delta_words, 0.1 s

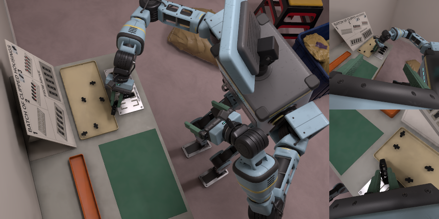R -24 1432 720, -12 86 -50, -97 0 23, 19. L 259 1056 507, -54 54 64, 76 -2 65, 110. Base. Camera 1515, 12 89 44, 99 -13 0

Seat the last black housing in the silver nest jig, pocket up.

R right 15 down 2 away 8 cw 13 close 10 L right 0 B500500500
